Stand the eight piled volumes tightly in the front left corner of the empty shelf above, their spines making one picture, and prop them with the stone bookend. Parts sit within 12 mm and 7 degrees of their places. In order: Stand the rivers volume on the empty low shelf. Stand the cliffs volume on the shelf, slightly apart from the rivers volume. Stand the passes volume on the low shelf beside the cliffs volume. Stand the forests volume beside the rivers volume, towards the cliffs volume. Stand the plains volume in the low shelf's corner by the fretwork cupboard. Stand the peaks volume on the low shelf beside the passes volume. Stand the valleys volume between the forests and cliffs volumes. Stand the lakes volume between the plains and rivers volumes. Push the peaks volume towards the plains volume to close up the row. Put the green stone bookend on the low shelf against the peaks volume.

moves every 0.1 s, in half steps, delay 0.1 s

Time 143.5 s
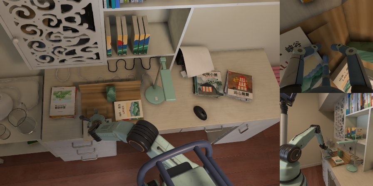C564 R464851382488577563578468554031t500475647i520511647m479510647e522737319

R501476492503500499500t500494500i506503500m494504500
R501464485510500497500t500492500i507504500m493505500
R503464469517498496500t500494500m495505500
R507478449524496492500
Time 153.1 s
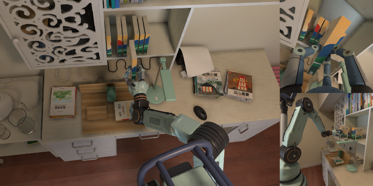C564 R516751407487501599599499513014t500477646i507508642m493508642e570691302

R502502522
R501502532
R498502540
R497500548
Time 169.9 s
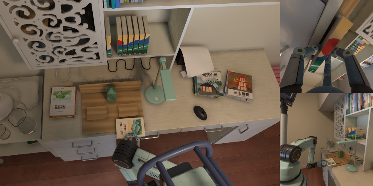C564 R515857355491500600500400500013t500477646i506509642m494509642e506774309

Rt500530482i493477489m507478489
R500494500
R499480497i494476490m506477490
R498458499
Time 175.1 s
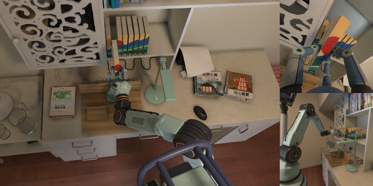C564 R496751407488500599599499512013t500476646i507507643m493507642e558697307

R496500545
R495498554
R492500561
R493498568
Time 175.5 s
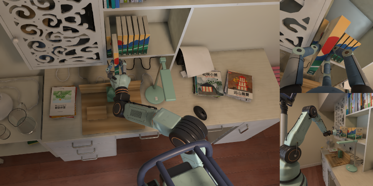C564 R495751418488500599599499512013t500476646i507507643m493507642e556701313

R493500570
R492502565
R495508547
R496514526t500533480i498479491m502480492
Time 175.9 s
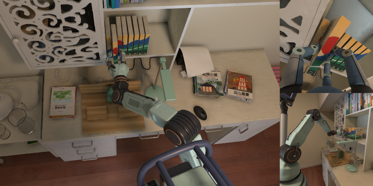C564 R493752433488500599599499512013t500476646i507507643m493507642e553707319

R500520511500498500500t500531482i499480492m500481493
R501522503500496500500t500524488i497488495m502488496
R500514500t500508497i499496499m501496499
Rt500499500i501500500m499500500
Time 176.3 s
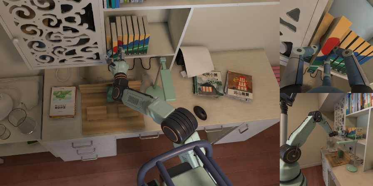C564 R493756435486500599599499514014t500476646i507508643m493507642e552709321

Rt500496500i503501501m497501500
Rt500495500i505502501m495502500
Rt500492500i518507503m484507503
Rt500492500i518507502m483507503
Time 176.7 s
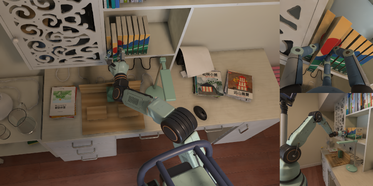C564 R493756435486500599599499514021t500471646i510509644m490509643e552709322

Rt500498500i514505502m487505503
R501500498t500503500
R501500485m497501501
R502500473t500503500i501500501
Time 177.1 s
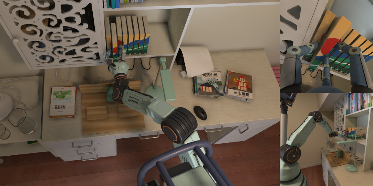C564 R493756435486500599599499514044t500468646i525515646m475515646e552708321

R506500457
R510498452498502499500
R513496466494508500500
R515496489489514500500
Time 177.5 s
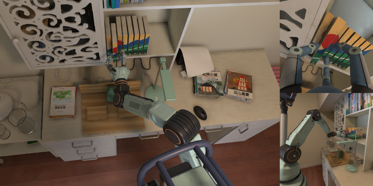C564 R495756426487501599599499513044t500469646i526515647m474515646e554704316

R515494499487518501500
R516494502487518501500
R510494506489514500500
R506496513491510501500
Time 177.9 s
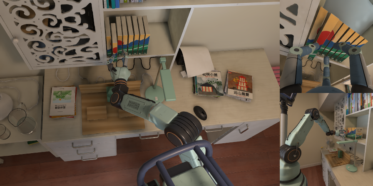C564 R498755426498509600600500502044t500469646i526515647m474515646e554703315

R501498524
R499500532
R497500535
R498500533
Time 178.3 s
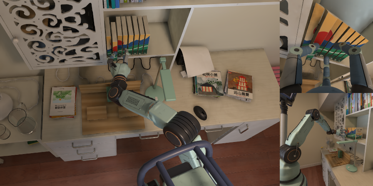C564 R499755431502513599600500498044t500470646i526515647m474515646e552706318

R497502531
R497500525
R498500516t500499501
hold
